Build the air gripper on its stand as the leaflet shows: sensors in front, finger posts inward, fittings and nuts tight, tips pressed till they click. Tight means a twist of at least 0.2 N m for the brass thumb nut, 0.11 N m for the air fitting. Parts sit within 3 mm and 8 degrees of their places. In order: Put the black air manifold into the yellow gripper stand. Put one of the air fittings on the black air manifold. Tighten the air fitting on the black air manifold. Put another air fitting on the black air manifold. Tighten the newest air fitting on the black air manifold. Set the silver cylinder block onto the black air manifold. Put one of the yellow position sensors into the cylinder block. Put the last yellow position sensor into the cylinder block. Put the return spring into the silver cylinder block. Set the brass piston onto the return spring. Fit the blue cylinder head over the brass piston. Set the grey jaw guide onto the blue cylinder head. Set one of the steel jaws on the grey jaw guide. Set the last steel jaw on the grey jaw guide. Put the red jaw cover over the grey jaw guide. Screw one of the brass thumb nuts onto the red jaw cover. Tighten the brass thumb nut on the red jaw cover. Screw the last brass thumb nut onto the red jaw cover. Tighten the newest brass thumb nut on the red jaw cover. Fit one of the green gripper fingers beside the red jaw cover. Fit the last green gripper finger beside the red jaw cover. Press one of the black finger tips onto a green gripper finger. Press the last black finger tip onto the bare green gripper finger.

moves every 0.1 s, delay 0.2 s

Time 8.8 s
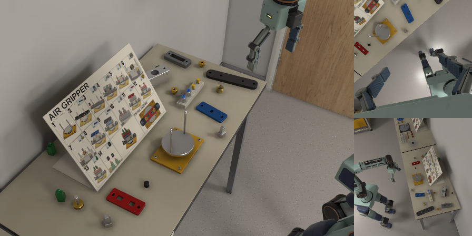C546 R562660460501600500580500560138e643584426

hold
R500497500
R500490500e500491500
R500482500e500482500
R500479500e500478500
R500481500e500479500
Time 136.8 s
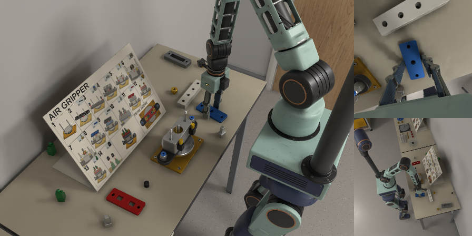C546 R533755507500600500564500577049e541599488

hold
R500498499
R500489499
R499477498500498500500
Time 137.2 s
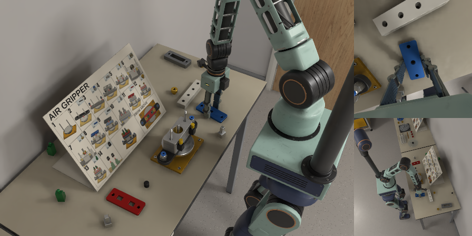C546 R533755507500600500564500577047e541599488

R494462492500491500500
R489451485500483500500
R484447478500477500500
R481449473500472499500
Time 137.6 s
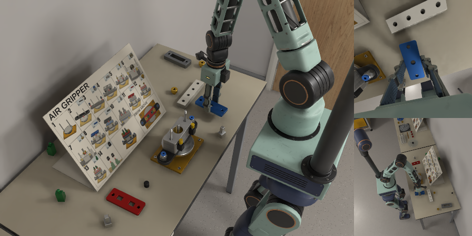C546 R531742505500600500556500583047e545592480

R479454469500467499500
R476457466499463500500
R474462462499459500500
R471469459499456500500
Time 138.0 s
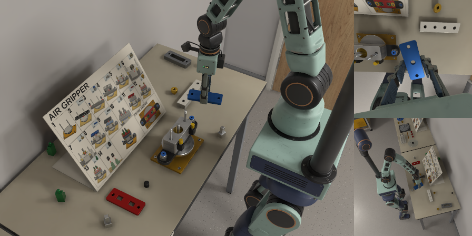C546 R523721493500600500515500599047e556579459

R468481456499453500500
R468492455499452500500
R470500459500456500500
R475503465500463500500
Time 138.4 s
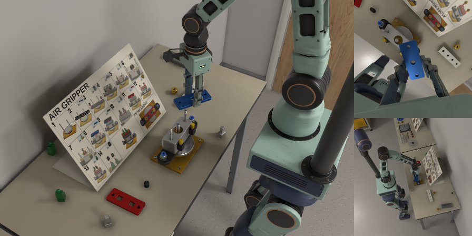C546 R510710475501600500449500586047e564575449

R483508477499475501500
R491512487499486501500
R497509494499494501500
R499503498
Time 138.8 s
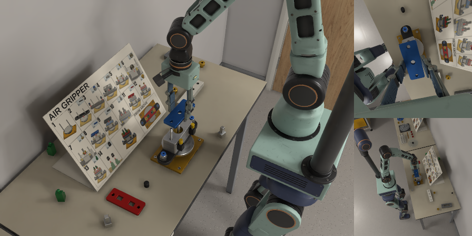C546 R501712462501600500415501553047e558577448

hold
hold
hold
R500501500
R500502500
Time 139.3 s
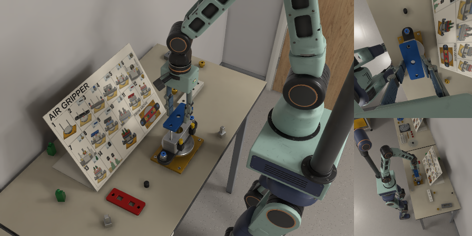C546 R500714461500600500413500550047e556577449

R500504501
R500504500
R500504500
R500504500
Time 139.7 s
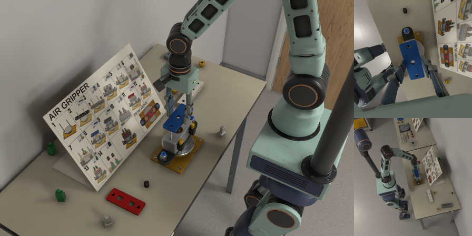C546 R500715461500600500413500550047e555578450

R501504500
R500504500
hold
hold
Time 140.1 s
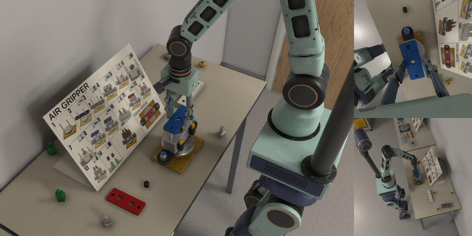C546 R500717461500600500413500550047e553578450

R500500500
hold
R501501500
R500509500
R500517500
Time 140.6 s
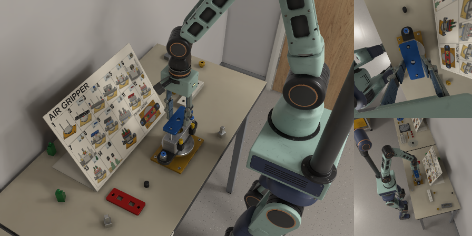C546 R500718461500600500413500550047e553578450

R500521500
R500520500
R501513500
R500506500
